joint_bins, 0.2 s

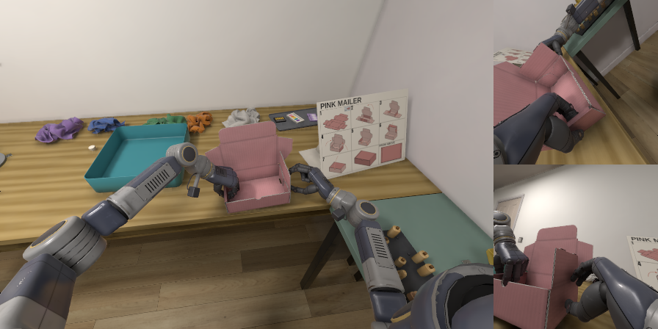R joints 76 22 -58 77 112 -54 -66, 553 -255 74, 53 69 -50, 67 2 74, 33, tips 15 23 124, 24 72 125, 6 71 125, -10 40 66, -22 39 60. L joints 13 65 -71 56 88 -65 -62, 565 -30 28, 11 -1 -99, 5 100 0, 3, tips 14 -35 123, 22 -53 124, 6 -53 124, -10 -43 58, -21 -40 55. Torso joints 537. Base. Head -10 43. Camera 114 -16 603, 71 -13 -69, -18 -98 0

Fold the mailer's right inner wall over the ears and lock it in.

125 141 123 131 117 125 125 88 128 128 128 128 128 128 128 128 128 128 128 128 128 128 128 128 128 128 128 128 128 128 0 128 128 128 128 128 128 128 128 128 128 127 127 127 129 127 127 128 128 128 128 128
